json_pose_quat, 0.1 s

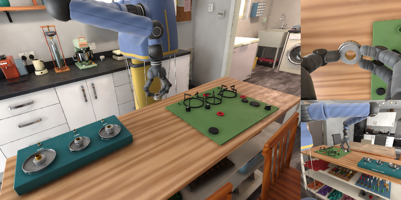R 548 -340 149, -1 0 -100, 18 98 0, 36, tips 0 -32 159, 15 26 160, -15 27 160. Base. Camera 1281 -838 584, -76 46 -47, 55 83 -7
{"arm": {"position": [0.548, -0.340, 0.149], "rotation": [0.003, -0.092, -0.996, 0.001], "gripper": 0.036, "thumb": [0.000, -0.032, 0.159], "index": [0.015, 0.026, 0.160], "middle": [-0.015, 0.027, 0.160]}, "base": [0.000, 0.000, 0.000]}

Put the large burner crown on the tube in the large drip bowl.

{"arm": {"position": [0.551, -0.395, 0.153], "rotation": [0.003, -0.093, -0.996, 0.004], "gripper": 0.021, "thumb": [0.000, -0.025, 0.156], "index": [0.015, 0.020, 0.158], "middle": [-0.015, 0.022, 0.158]}, "base": [0.000, 0.000, -0.001]}
